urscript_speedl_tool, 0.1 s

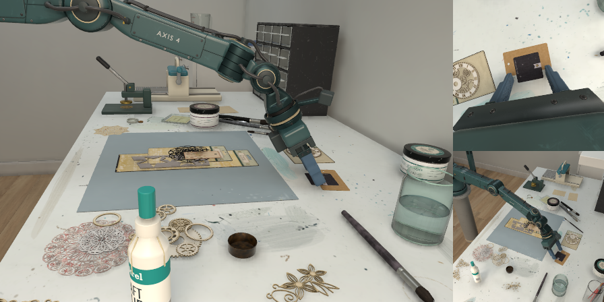R 188 277 638, 53 85 2, 3 0 -100, 65. Camera 296, 1 35 94, 100 -4 0

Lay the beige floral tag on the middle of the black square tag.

speedl(in_tool([-0.026, -0.039, -0.092, 0.02, 0.10, -0.07]), a=5)
rq_move(103)
